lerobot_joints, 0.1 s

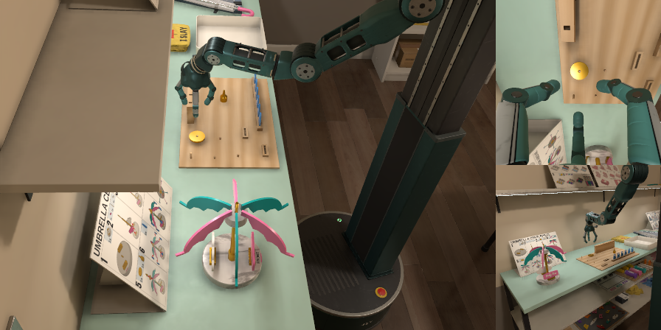R joints 29 39 56 -12 -57 -161, 572 -295 163, 0 0 -100, -70 71 0, 65, tips 0 -41 153, 35 20 152, -35 20 152. Torso joints 834. Base. Camera 881 903 1183, -27 -63 -72, -94 32 7
{"j1.pos": 29.0, "j2.pos": 39.0, "j3.pos": 56.3, "j4.pos": -12.2, "j5.pos": -57.1, "j6.pos": -160.7, "grip.pos": 44, "thumb_x.pos": 0.0, "thumb_y.pos": -41.0, "thumb_z.pos": 152.5, "index_x.pos": 35.1, "index_y.pos": 20.3, "index_z.pos": 152.2, "middle_x.pos": -35.1, "middle_y.pos": 20.2, "middle_z.pos": 152.5, "t1.pos": 834.0, "forward.pos": 0.0, "left.pos": 0.0, "turn_left.pos": 0.0}

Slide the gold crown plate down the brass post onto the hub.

{"j1.pos": 29.0, "j2.pos": 38.7, "j3.pos": 57.2, "j4.pos": -12.1, "j5.pos": -57.8, "j6.pos": -160.8, "grip.pos": 44, "thumb_x.pos": 0.0, "thumb_y.pos": -41.1, "thumb_z.pos": 152.5, "index_x.pos": 34.6, "index_y.pos": 19.9, "index_z.pos": 152.2, "middle_x.pos": -34.2, "middle_y.pos": 20.1, "middle_z.pos": 152.4, "t1.pos": 827.7, "forward.pos": 0.0, "left.pos": 0.0, "turn_left.pos": 0.0}
